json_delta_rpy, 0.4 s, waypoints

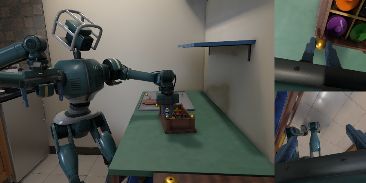R 372 -272 270, 0 0 -100, 0 -100 0, 110. L 484 275 96, 0 0 -100, 60 80 0, 23. Base. Camera 1141 -403 443, -78 58 -22, 60 79 -5

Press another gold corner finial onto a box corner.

{"right": {"position": {"x": -0.1, "y": 0.0, "z": 0.0}}, "left": {"position": {"x": 0.0, "y": -0.1, "z": -5.1}, "grip": 0.00}}
